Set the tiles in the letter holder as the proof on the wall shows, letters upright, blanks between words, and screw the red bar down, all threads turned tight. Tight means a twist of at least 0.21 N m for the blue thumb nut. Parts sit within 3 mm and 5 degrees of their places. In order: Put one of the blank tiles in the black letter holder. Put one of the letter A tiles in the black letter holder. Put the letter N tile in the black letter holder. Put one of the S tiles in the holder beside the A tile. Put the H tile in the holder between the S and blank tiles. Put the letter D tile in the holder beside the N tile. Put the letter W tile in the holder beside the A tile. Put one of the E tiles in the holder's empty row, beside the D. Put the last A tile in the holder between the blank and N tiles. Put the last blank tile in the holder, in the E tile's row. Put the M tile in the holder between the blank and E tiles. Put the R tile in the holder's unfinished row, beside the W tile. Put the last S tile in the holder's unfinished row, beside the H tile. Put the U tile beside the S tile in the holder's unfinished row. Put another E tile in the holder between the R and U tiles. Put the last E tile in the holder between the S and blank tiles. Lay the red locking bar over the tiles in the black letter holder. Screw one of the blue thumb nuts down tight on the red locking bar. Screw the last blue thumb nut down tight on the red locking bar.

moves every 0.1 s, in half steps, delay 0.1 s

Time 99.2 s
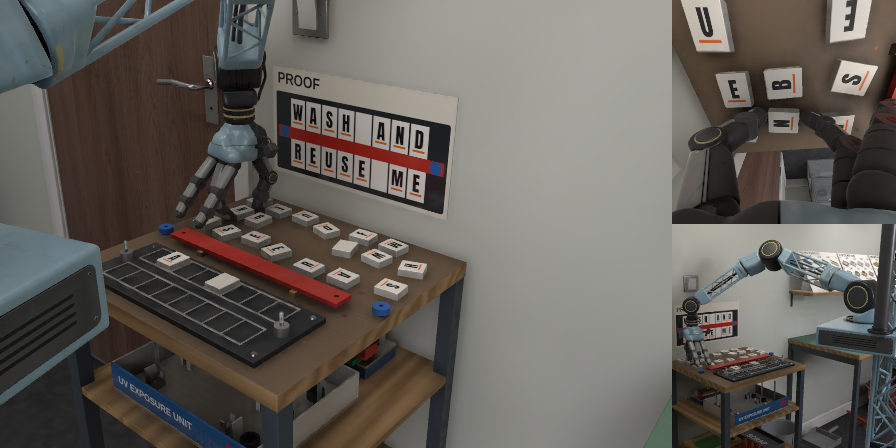C524 R462628560500600500428500431044t500466676i530621660m500533678r470625657e478496464

Rt500502500
Rt500506498i500501499m500489497r500496503
R500498500t500512496i500497502m500480494r500493505
R500484500t500514496i500494505m500478493r500492506
R501466498t500514496i500494505m500478493r500492506
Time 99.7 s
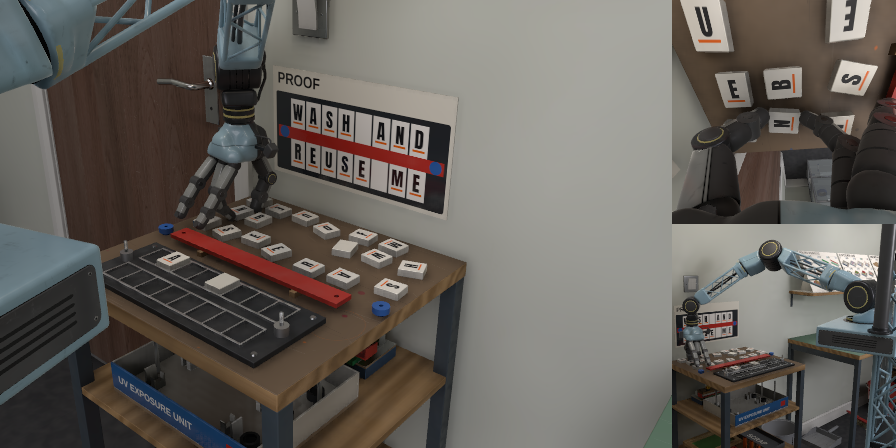C524 R462628560500600500428500431038t500468675i530616664m500530678r470619660e478495464

R502464490i500496503r500493505
R504472480t500515496i500496503r500493505
R510478459500498500500r500493505
R516482433500496500500i500497502r500493504
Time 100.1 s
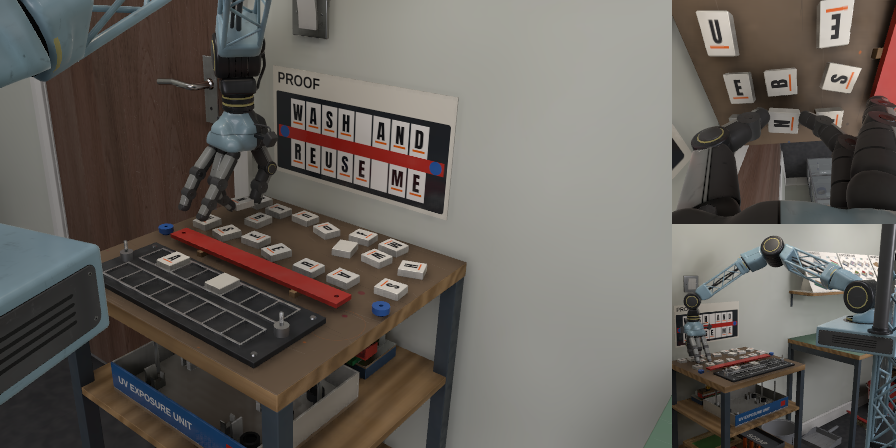C524 R463621557500600500428500431038t500469675i530610669m500530678r470611667e479488460

R522484408500496500500t500514496r500493504
R525486389497496501500r500493504
R527488379497494501500
R528490377i500499500r500495503e537438429
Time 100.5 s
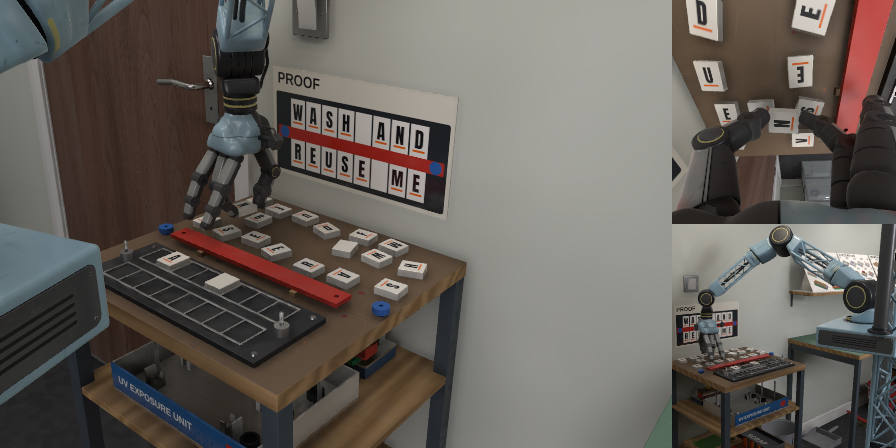C524 R467618537500600500430500429038t500469675i530608670m500530678r470602672e486473447

R528494376497496501500r500495503
R528496376497494501500i500498501r500495503
R528500377497494501500i500495503r500496502
R528502377497496501500
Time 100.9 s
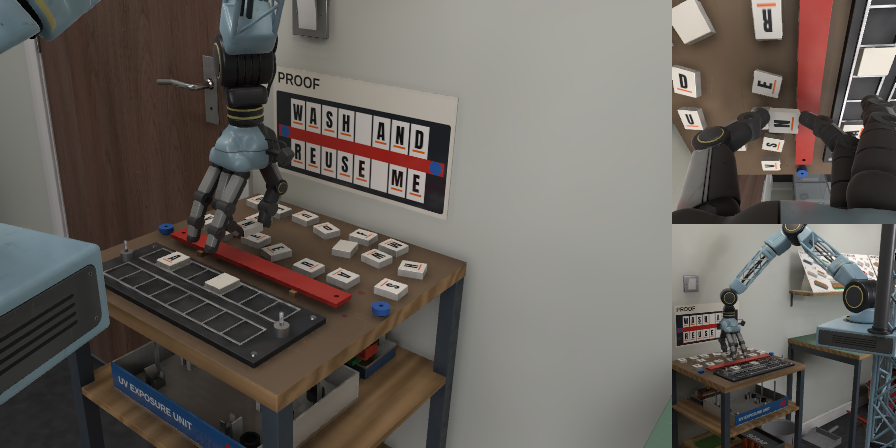C524 R473617511500600501433501426038t500469675i530606671m500530678r470597675e491461432

R529504378497496501500
R527506379499496502500
R525508385499496502500
R523510395497496501500
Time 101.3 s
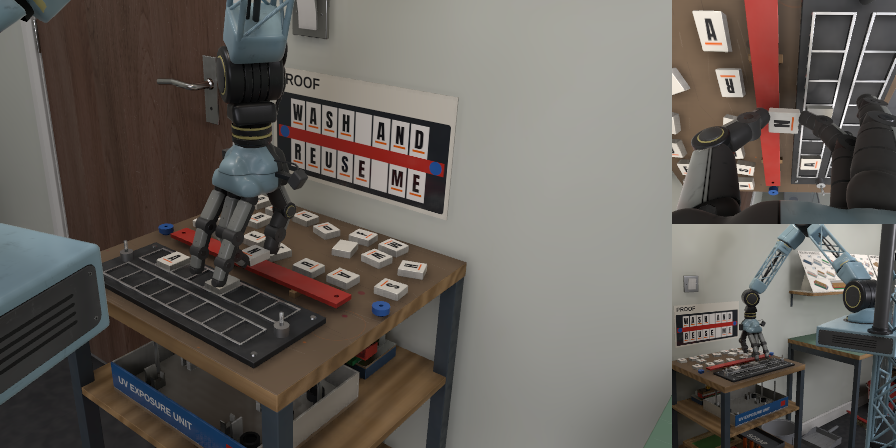C524 R478618485500600501435501424038t500469675i530602674m500530678r470595676e493452419

R517510421497496501500
R512510444
R508506469
R503504488
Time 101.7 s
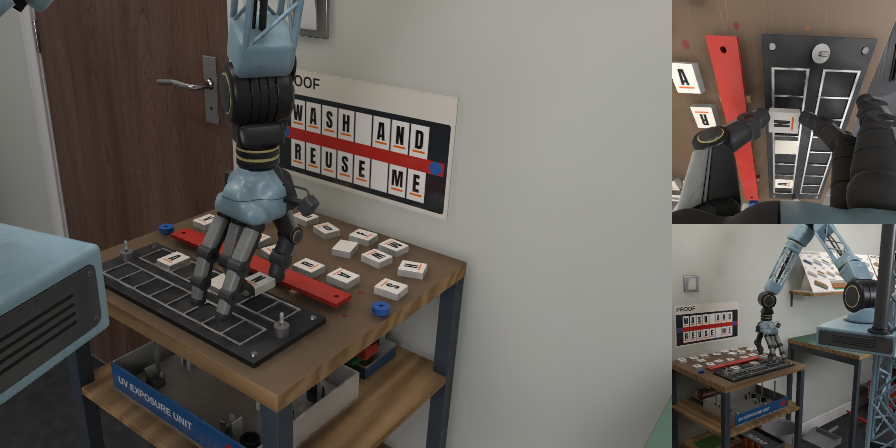C524 R482620469499600500437500422038t500469675i530602674m500530678r470595676e494449414

R501504498
hold
R500500500
hold
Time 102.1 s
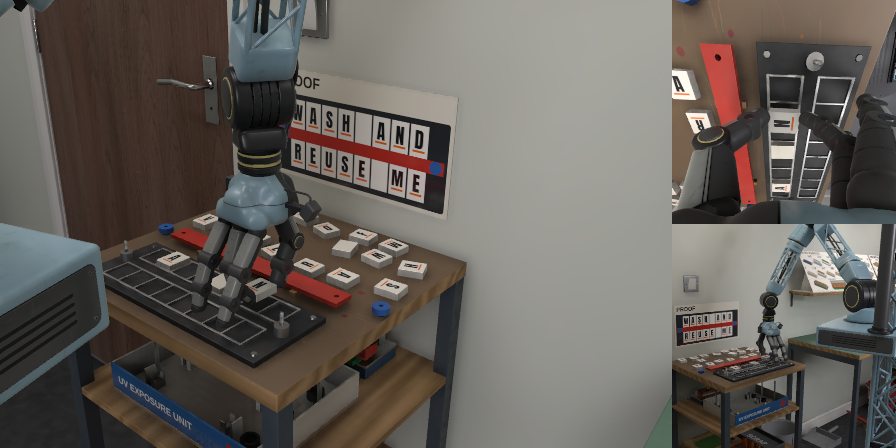C524 R482620468499600500437500422038t500469675i530602674m500530678r470595676e494449415

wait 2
R500506500500498500500
R501512498500496500500
R500518500
R500518500
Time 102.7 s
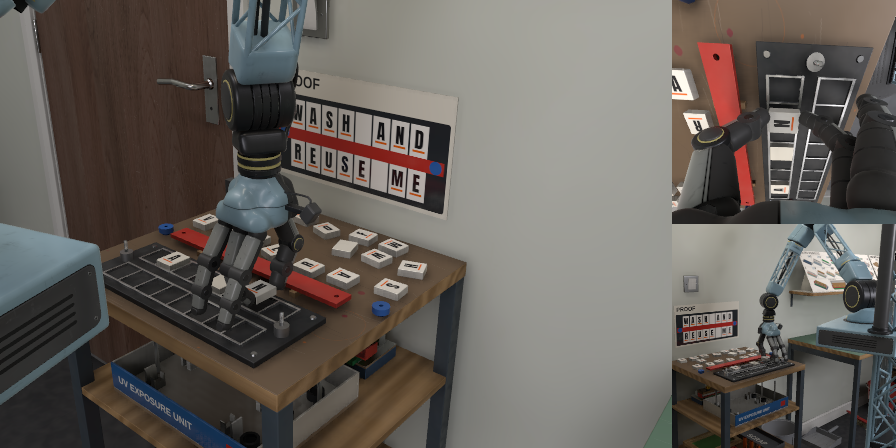C524 R482622468499600500438499421038t500469675i530602674m500530678r470595676e494451416

R500514500
R500508500
R500504500
R500502500
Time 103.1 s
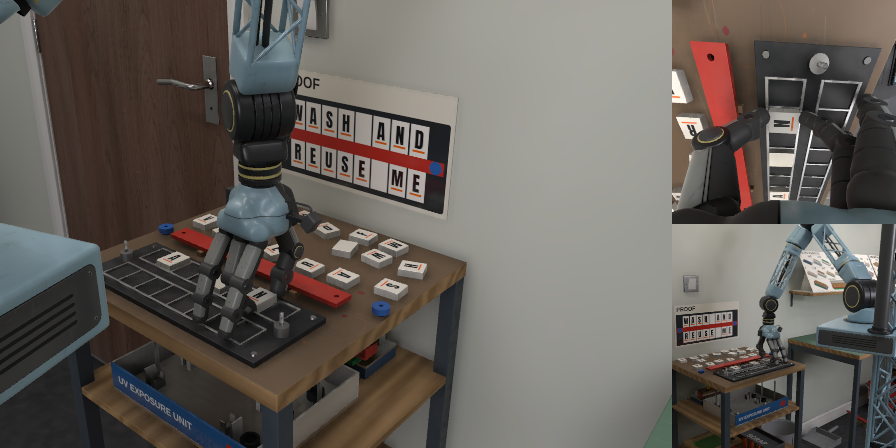C524 R482625468499600500438499421038t500469675i530602674m500530677r470595676e495452418

hold
hold
Rt500507498m500489497
R500500500t500501500m500499500
Rt500499500m500501500
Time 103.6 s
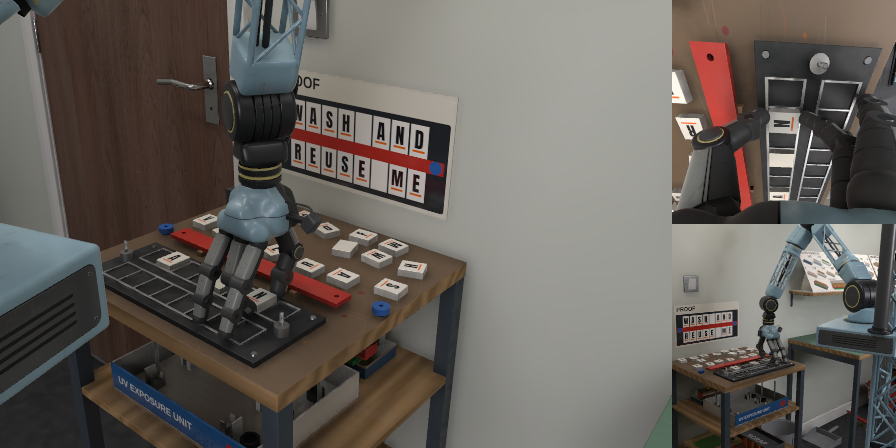C524 R482625468499600500438499421039t500468675i530602674m500530678r470595676e495452418

hold
R500498500t500499500m500500499
R500494500t500499500m500501500
R500482500t500496500m500503500
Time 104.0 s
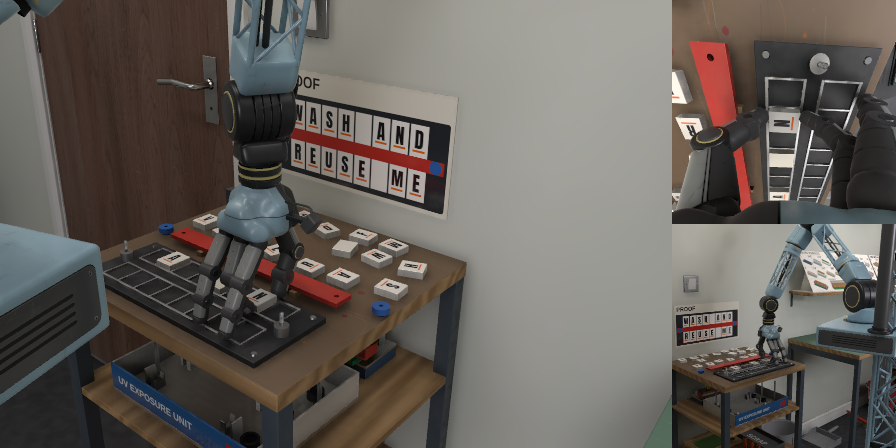C524 R482625468499600500438500421042t500466676i530602674m500532677r470595676e495452418

R502470501500502500500m500504500
R512466503500512500500i500509495m500503500r500511494
R529468509500526500500i500513491r500520489
R560476522500554500500t500499500i500511492r500520488
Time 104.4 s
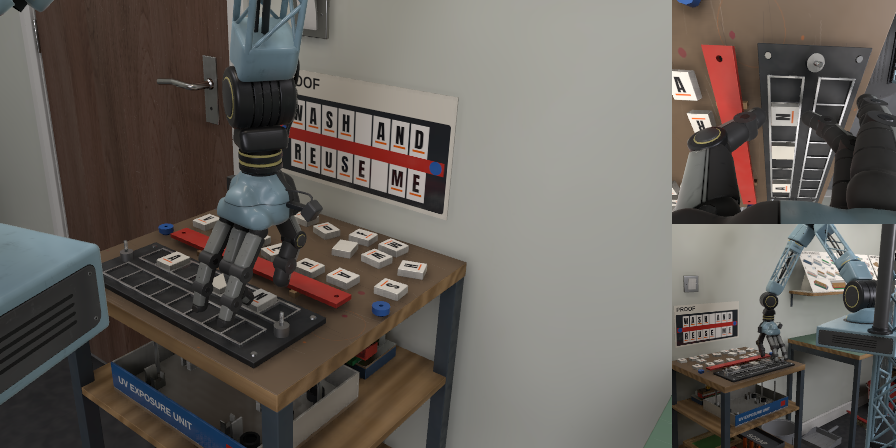C524 R484619469500600500434500425049t500463676i530608671m500536678r470601673e494448412

R591484532500580500500i500507495r500517489
R611494540500598500500i500515488r500511492
R620500544501608498500r500507494
R622508545501608498500i500508493
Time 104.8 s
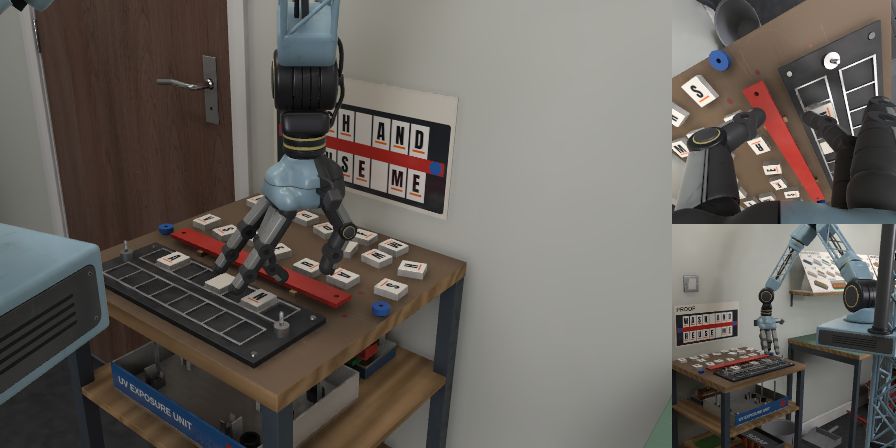C524 R503616476499600500403499478050t500463676i530619662m500536678r470623659e497451412

R618514543501602498500i500503497r500502498
R602522537501584498500r500503497
R579522529501562498500r500503497
R545518518501534496500r500505496
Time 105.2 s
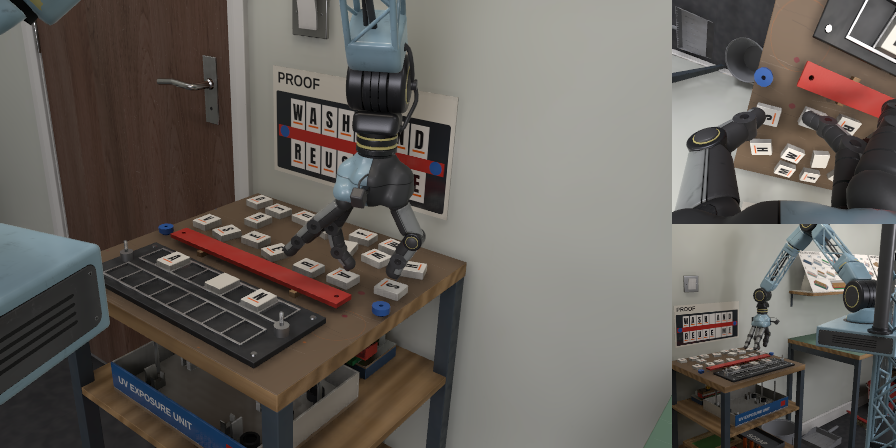C524 R527620484499600500411499545050t500463676i530624657m500536678r470621661e502459419

R519514506501512496500
R504508501
hold
hold
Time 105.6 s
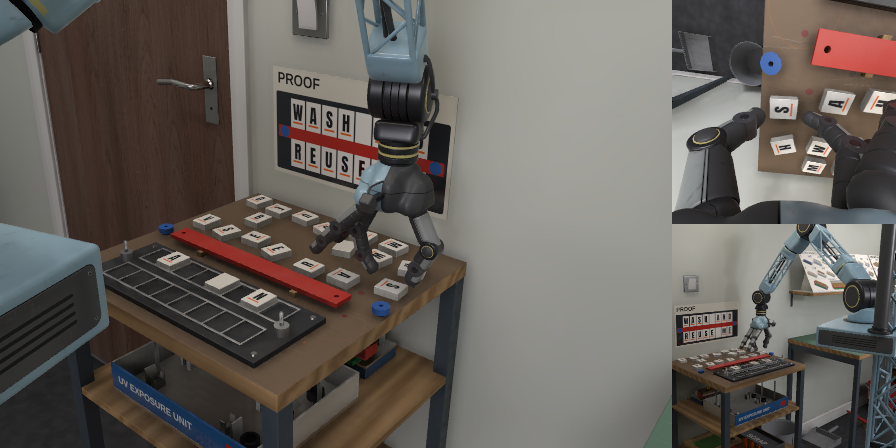C524 R531622486500600500416500555050t500463676i530624657m500536678r470623658e502461420

R498500499500500500500
hold
hold
R501506498t500501500m500499500r500501499
R501512498t500502500m500498500
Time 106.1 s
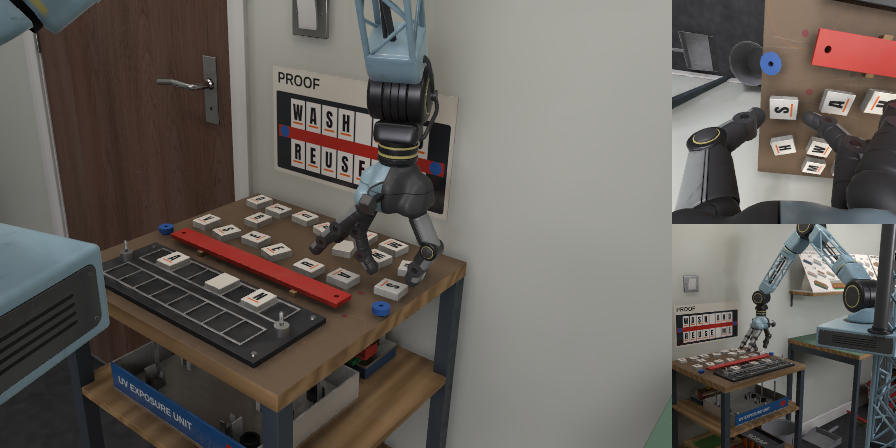C524 R531622486500600500416500555050t500463676i530624657m500536678r470623658e502461420

R501522498t500506499i500496504m500492499r500499501
R498526499t500501500i500501500m500500501r500502498
R498522499m500501500
R499512502m500503501
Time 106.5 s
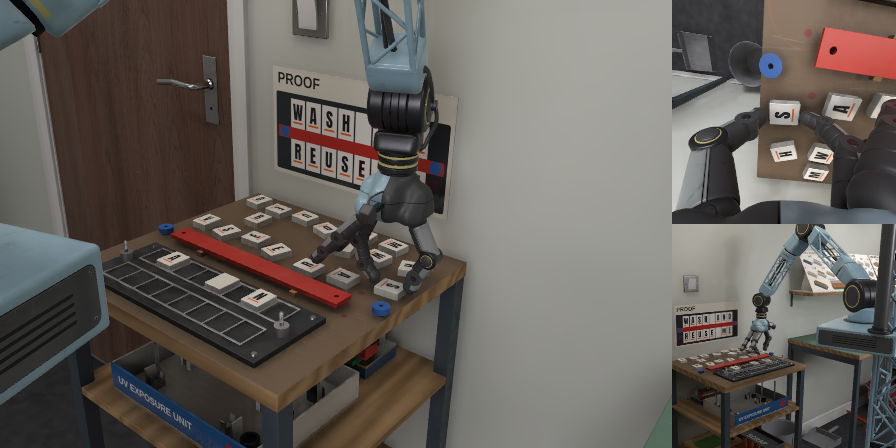C524 R531627485500600500416500555044t500466675i530624658m500532678r470622659e503464422

Rm500501500r500503497
R500502500
Rt500499500
Rr500504496
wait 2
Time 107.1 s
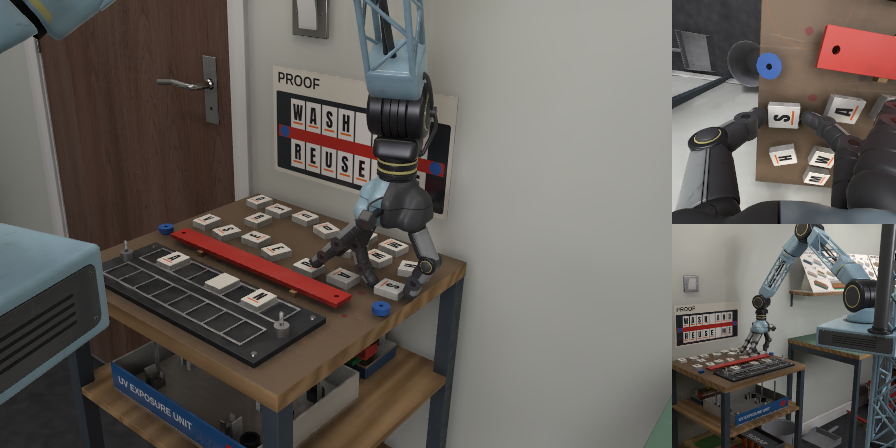C524 R531628485500600500416500555047t500464676i530624658m500534678r470622659e504465422

R500502500t500503500m500497500r500503497
Rt500505500m500496500
hold
Rt500504500m500496500r500503497
Rt500502500
R501498498t500507498i500498502m500488497r500501499
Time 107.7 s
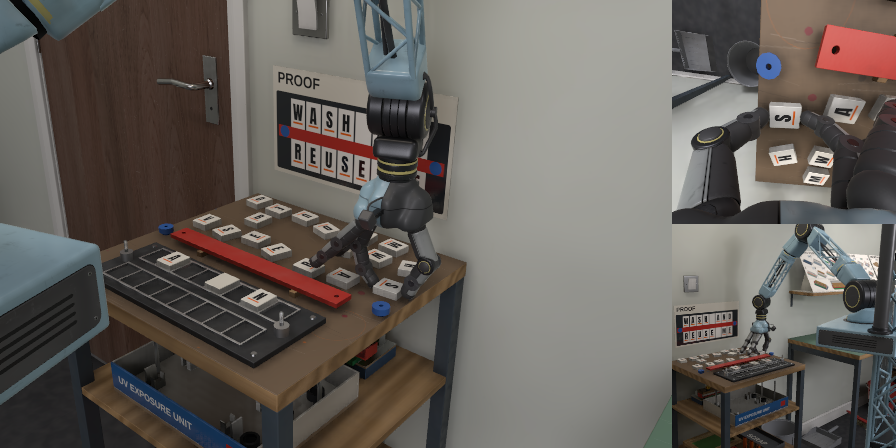C524 R531628485500600500416500555041t500468676i530624658m500533678r470621660e504465422

R501484498t500512496i500494505m500480494r500497502
R497468501t500514496i500490508m500478493r500494505
R490462503500494500500t500515496r500493505
R480468503500486500500i500492506r500495503
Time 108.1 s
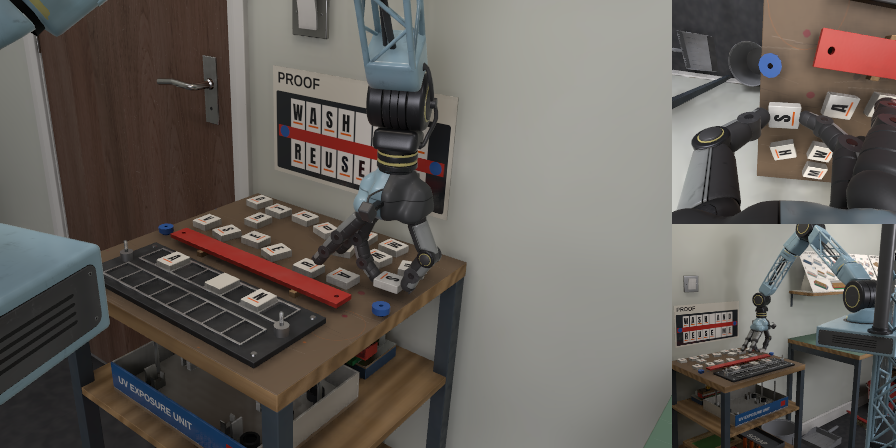C524 R530623486500600500415500553038t500469675i530615665m500530677r470613667e502461420

R455478504500474500500i500492505r500496503
R431482507498460499500i500492505m500478494r500493504e483480495
R403484511498448499500i500492505e476478501
R388488511499440502500i500492505r500497502e469476507
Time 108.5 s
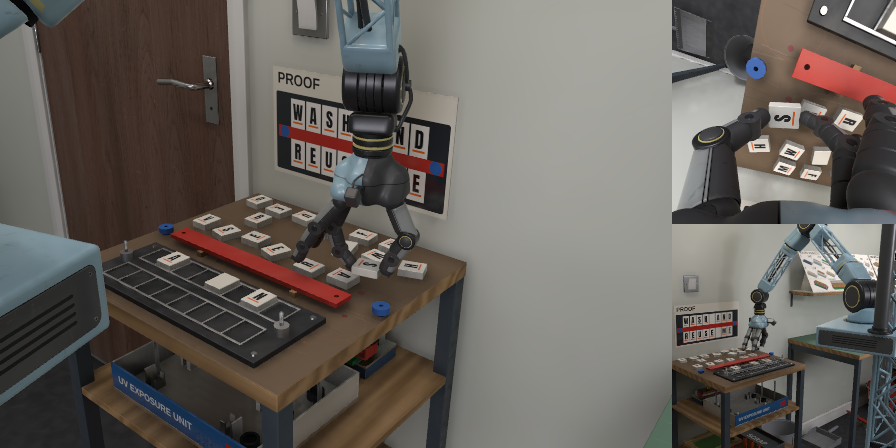C524 R516619487500600500404500528038t500469675i530606671m500530678r470605672e498456419

R376488513499436502500t500514496i500493504r500495502e464478514
R372492513500436500500e465482518
R372496513500438500500t500513496m500480493r500497502e462486524
R373498511499438502500i500498500m500480494r500495502
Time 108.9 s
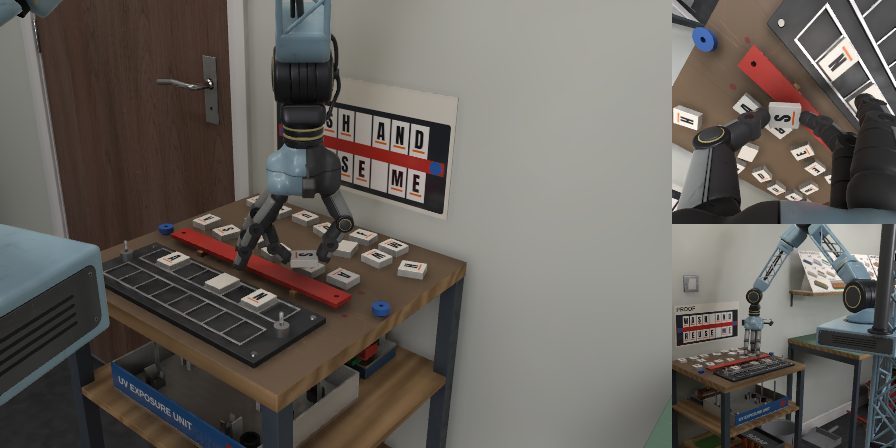C524 R493617490501600500401501487038t500469675i530600675m500530678r470600674e492453422

R373502511497436501500
R374506512499438502500i500497501r500498501
R381510512499440502500i500497501r500498501
R392510511499444502500
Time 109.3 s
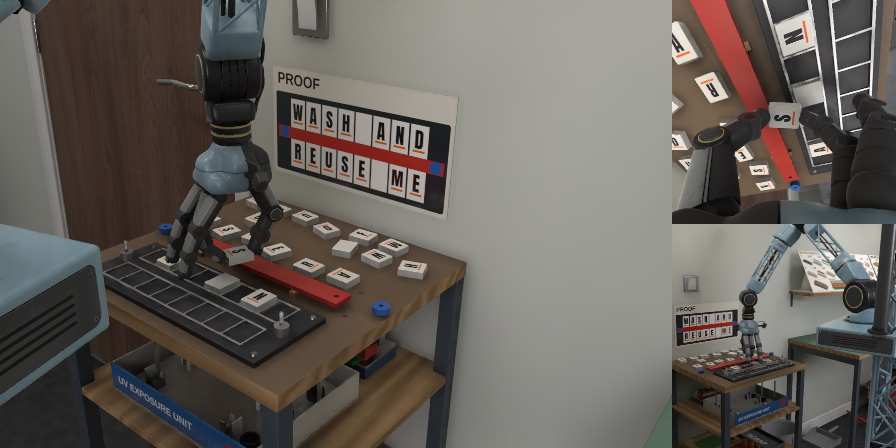C524 R463618493500600500421500439038t500469675i530596675m500530678r470597676e482452431

R415510507499456502500
R439508506499470502500
R468508504500484500500
R486506503
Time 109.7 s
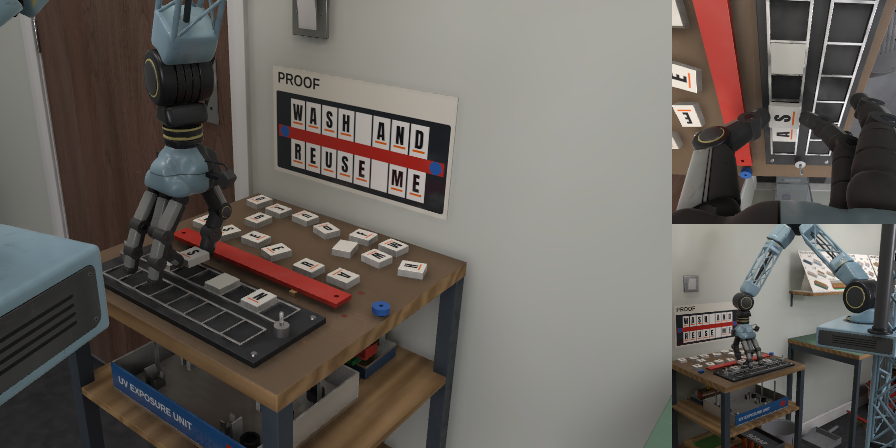C524 R449620494500600499438500421038t500469675i530594676m500530678r470595676e477454437

hold
hold
hold
hold
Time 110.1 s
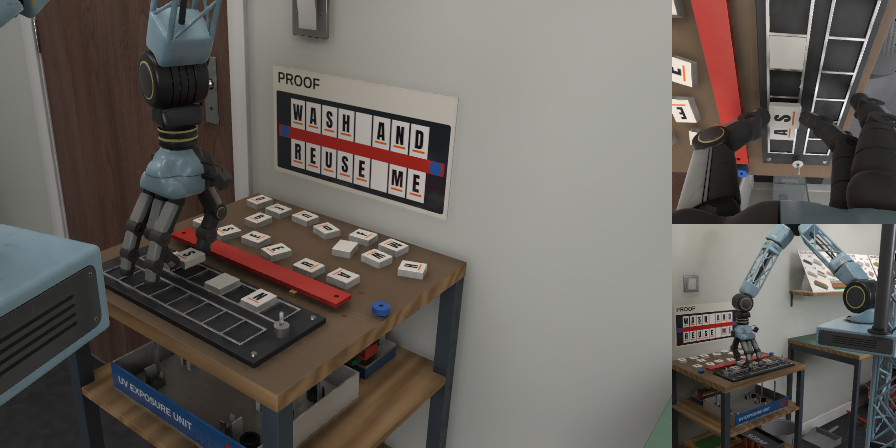C524 R449620494500600500438500421038t500469675i530594676m500530678r470595676e477454437

R502508501
R504514501
R501520503
R500520500
R500514500
